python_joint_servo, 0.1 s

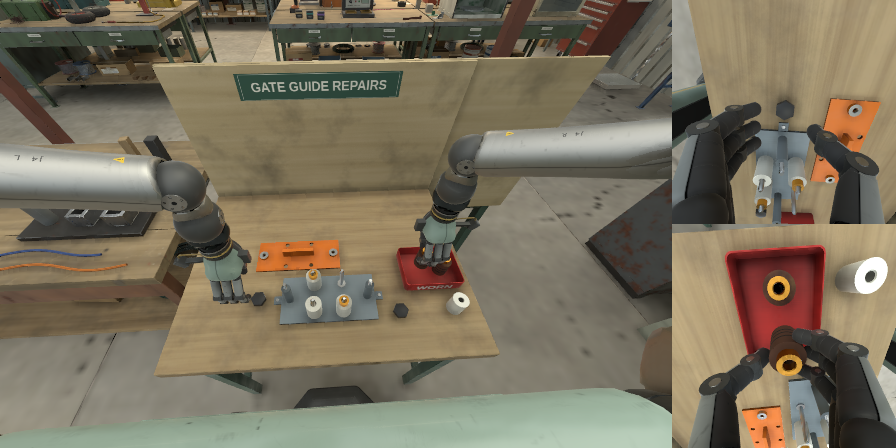R joints 108 45 -126 106 -66 8 -32, 491 -280 948, -5 0 -100, -100 0 5, 36, tips 0 -24 144, 23 18 144, 0 30 147, -23 19 145. L joints 111 44 -124 127 -67 1 -12, 416 215 971, -1 1 -100, 100 -1 -1, 53, tips 0 36 145, 23 -34 147, 0 -35 147, -23 -35 147. Torso joints 801. Base. Camera 132 -5 1523, 64 -4 -77, -6 -100 0
right.servo_j([1.885, 0.792, -2.207, 1.859, -1.147, 0.139, -0.558])
right.gripper.move(0.036)
right.move_thumb(0.000, -0.024, 0.144)
right.move_index(0.023, 0.018, 0.144)
right.move_middle(0.000, 0.030, 0.147)
right.move_ring(-0.023, 0.019, 0.145)
left.servo_j([1.936, 0.764, -2.157, 2.208, -1.164, 0.023, -0.210])
left.gripper.move(0.053)
left.move_thumb(0.000, 0.036, 0.145)
left.move_index(0.023, -0.034, 0.147)
left.move_middle(0.000, -0.035, 0.147)
left.move_ring(-0.023, -0.035, 0.147)
torso.move(0.801)
base.move(0.000, 0.000, 0.000)

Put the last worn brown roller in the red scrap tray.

right.servo_j([1.873, 0.787, -2.208, 1.851, -1.140, 0.134, -0.559])
right.gripper.move(0.021)
right.move_thumb(0.000, -0.010, 0.139)
right.move_index(0.023, 0.016, 0.144)
right.move_middle(0.000, 0.012, 0.142)
right.move_ring(-0.023, 0.015, 0.144)
left.gripper.move(0.054)
left.move_thumb(0.000, 0.037, 0.145)
left.move_index(0.023, -0.035, 0.147)
